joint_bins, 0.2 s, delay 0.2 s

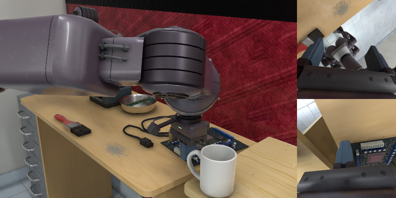R joints 104 87 -90 107 87 -63 53, 674 -352 41, 1 0 -100, 13 99 0, 0. L joints 90 41 -33 118 -89 95 53, 589 -8 234, -19 -50 -84, -51 -68 52, 94. Torso joints 85. Camera 104 -913 488, 58 74 -34, 78 -62 -2

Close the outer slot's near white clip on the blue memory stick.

124 124 128 123 127 131 127 1 128 128 128 127 128 128 127 255 128
